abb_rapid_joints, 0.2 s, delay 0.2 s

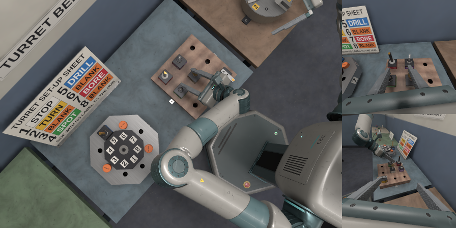R joints 10 56 33 125 -74 93 -19, 464 -386 286, 47 67 -57, 82 -57 0, 128. L joints 103 5 -112 122 -135 86 121, 594 -65 162, 74 -7 -66, -8 -100 1, 62. Torso joints 723. Camera 555 159 1221, 3 -6 -100, -86 -51 1
T_ROB_R: MoveAbsJ [9.7,55.8,33.3,125.1,-74.4,92.6,-19.2], vmax, fine, tool0;
T_ROB_R: g_MoveTo 128.0;
T_ROB_L: MoveAbsJ [103.4,5.2,-112.3,121.5,-134.7,86.3,121.4], vmax, fine, tool0;
T_ROB_L: g_MoveTo 62.2;
Set_torso [723.5];

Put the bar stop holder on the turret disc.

T_ROB_R: MoveAbsJ [9.6,55.6,33.3,125.2,-74.5,92.6,-19.2], vmax, fine, tool0;
T_ROB_L: MoveAbsJ [98.5,1.7,-114.9,118.7,-141.3,82.0,119.1], vmax, fine, tool0;
Set_torso [725.1];
